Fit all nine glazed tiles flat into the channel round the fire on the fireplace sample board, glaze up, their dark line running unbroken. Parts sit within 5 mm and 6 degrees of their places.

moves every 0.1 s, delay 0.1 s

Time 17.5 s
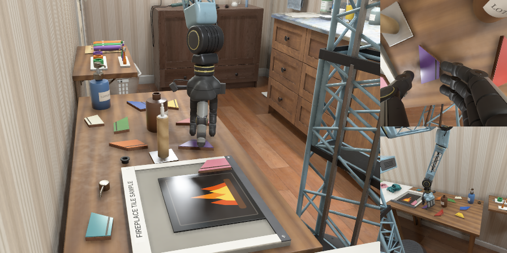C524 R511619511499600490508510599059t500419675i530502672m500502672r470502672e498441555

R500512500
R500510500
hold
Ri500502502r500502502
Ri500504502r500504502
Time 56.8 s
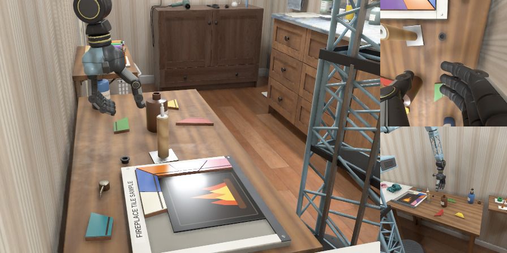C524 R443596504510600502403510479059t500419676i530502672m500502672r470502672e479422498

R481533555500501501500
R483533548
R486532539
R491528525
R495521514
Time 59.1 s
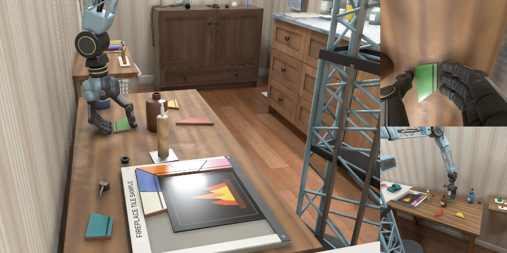C524 R434623530509600502402509480058t500419676i530501672m500501672r470502672e476450515

Rt500516503i500496497r500495497
Rt500517502i500496497m500497497r500494496
R500501500500500500500t500518501i500495496m500497497r500497497
Ri500494496m500496497
Rt500516501i500492495m500494496r500497497
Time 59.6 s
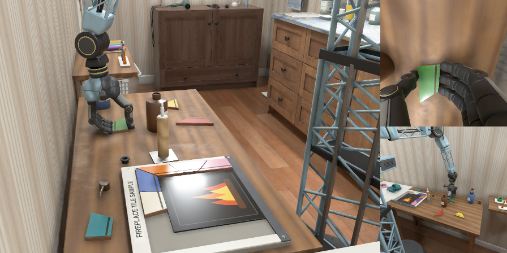C524 R434623530510600502403510480045t500431678i530500670m500500670r470499669e476450514

Rm500492495r500495497
Rr500493497
Rr500494498
hold
hold
R500493499
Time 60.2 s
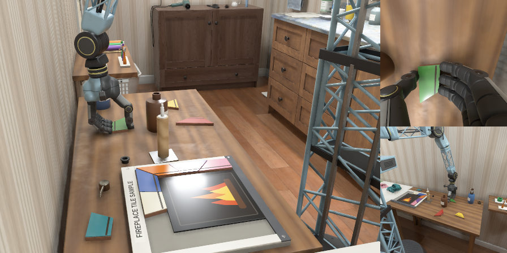C524 R434623530510599502403510480044t500431678i530500669m500499669r470498669e476450514

R500484499
R501468498500499501500
R505455496500497500500
R511444489500492500500
R519441480500486499500
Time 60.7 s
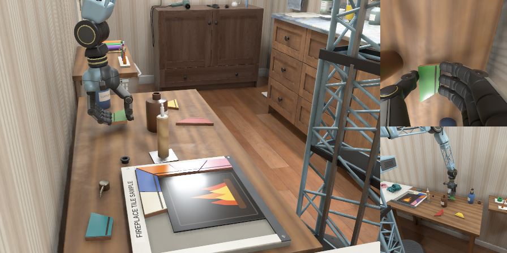C524 R435610529509600502403509477044t500431678i530500669m500499669r470498669e479434513

R530448466500477499500
R539459454500469499500
R544468444500463499500
R544472440500461499500
R543474438501459499500
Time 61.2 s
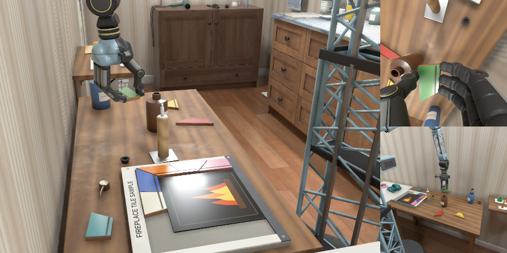C524 R449589512507600505420509440044t500431678i530500669m500499669r470498669e484412502

R540475438501459499500
R536478438500459499500
R533482439500460499500
R529491443500461499500
R526498446500463499500
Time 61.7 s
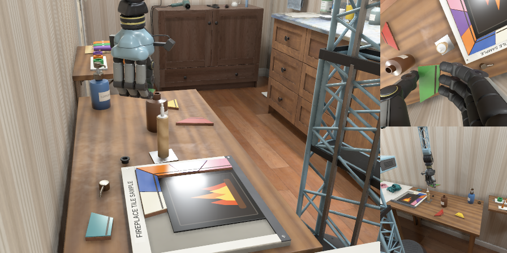C524 R469577478500600509485509402044t500431678i530500669m500499669r470498669e493394468

R522506451500466499500
R518511456500469499500
R517516458501470500500
R516520459501470500500
R516522458500469500500
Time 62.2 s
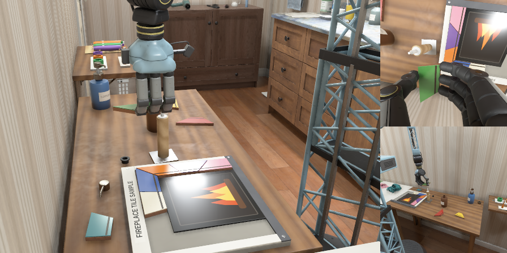C524 R479582455496600509541509409044t500431678i530500669m500499669r470498669e497399439

R515524457500467500500e515526439
R514526456500464500500e518529439
R514529453500461501500e523533436
R515530451500460501500e528535436
R514530453500460501500e532536438
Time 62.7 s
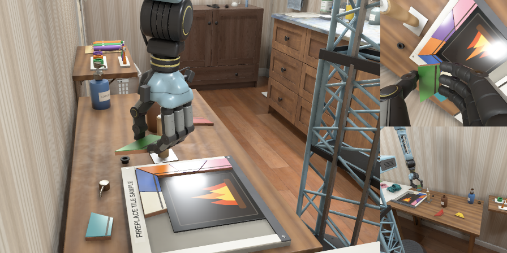C524 R485595432492600505586509450044t500431678i530500669m500499669r470498669e505414409

R514529455500460500500e535537442
R512529458500462500500e535537448
R512529463500466500500e533536455
R509526471500473501500e528533464
R506520480499482501500
